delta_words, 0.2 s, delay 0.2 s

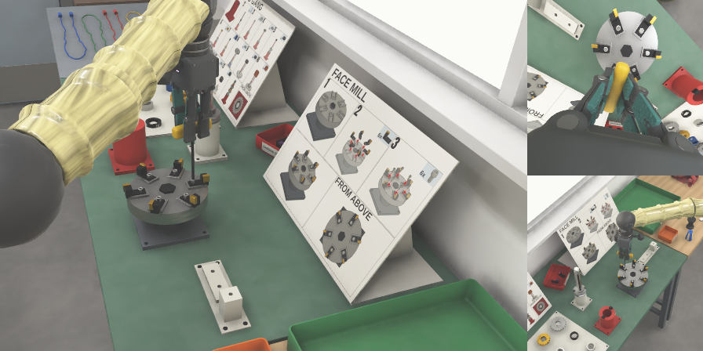R -106 487 914, 0 100 0, -63 0 77, 17. Camera 700, 3 54 84, 100 -5 0

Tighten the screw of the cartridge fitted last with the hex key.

R left 1 down 5 tipaway 0 close 16
